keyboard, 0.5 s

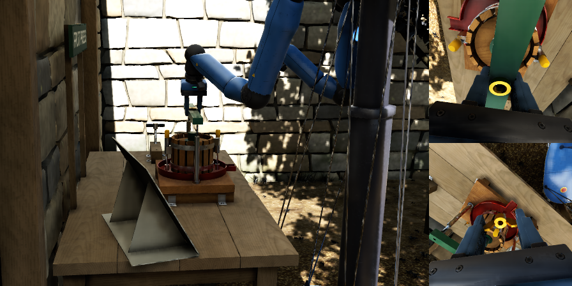R 179 290 2174, -28 96 9, 79 28 -55, 49. L -75 339 2080, -3 98 20, -99 0 -14, 36. Base. Camera 642, 0 21 98, 100 -2 0

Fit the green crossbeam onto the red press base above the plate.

R> x10 L> f8 s1 x10
